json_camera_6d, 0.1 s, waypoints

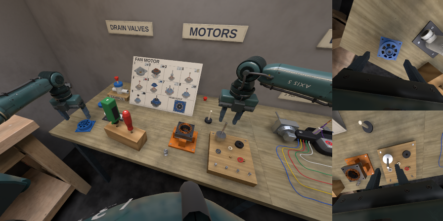R 247 37 496, 0 75 66, 95 20 -23, 40. L -447 33 627, 1 75 67, 100 -5 3, 95. Base. Head 10 41. Camera 516, 0 -75 -66
{"right": {"position": [0.247, 0.037, 0.496], "rotation": [0.303, -0.626, 0.718, 0.953, 0.196, -0.232], "gripper": 0.040}, "left": {"position": [-0.447, 0.033, 0.627], "rotation": [-0.058, -0.663, 0.746, 0.998, -0.048, 0.035], "gripper": 0.095}, "base": [0.000, 0.000, 0.000], "head": [0.170, 0.719]}

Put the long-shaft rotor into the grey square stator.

{"right": {"position": [0.249, 0.043, 0.503], "rotation": [0.290, -0.629, 0.721, 0.957, 0.187, -0.222], "gripper": 0.034}, "left": {"position": [-0.447, 0.032, 0.626], "rotation": [-0.045, -0.665, 0.746, 0.999, -0.041, 0.024], "gripper": 0.095}, "base": [0.000, 0.000, 0.000], "head": [0.167, 0.720]}
